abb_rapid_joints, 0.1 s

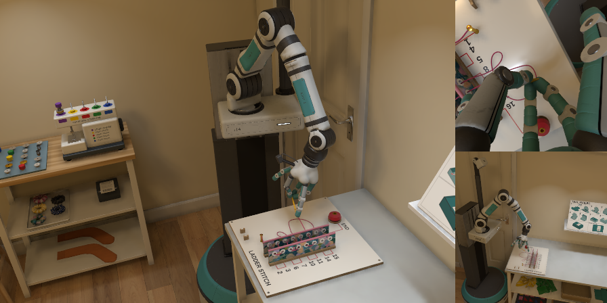R joints -26 34 117 -21 49 -64, 436 109 119, -15 -37 -92, -32 89 -31, 3, tips 0 -10 146, 90 -29 145, 7 7 146, -6 6 145, -94 -31 143. Torso joints 738. Base. Camera 1838 -166 1095, -88 4 -48, 9 99 -9
MoveAbsJ [-25.9,33.7,117.4,-21.0,48.7,-64.5], vmax, fine, tool0;
g_MoveTo 2.7;
Set_thumb [0.0,-9.7,145.5];
Set_index [90.0,-29.0,145.2];
Set_middle [7.0,7.3,146.1];
Set_ring [-5.6,6.0,145.2];
Set_little [-94.4,-30.5,143.0];
Set_torso [738.2];
Set_base [0.0,0.0,0.0];

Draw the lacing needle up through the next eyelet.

MoveAbsJ [-22.6,31.0,115.2,-9.0,57.6,-68.2], vmax, fine, tool0;
g_MoveTo 0.0;
Set_thumb [0.0,-3.9,142.5];
Set_index [89.7,-28.8,145.4];
Set_middle [1.3,2.4,142.3];
Set_ring [-1.9,2.8,142.3];
Set_little [-92.0,-30.1,144.0];
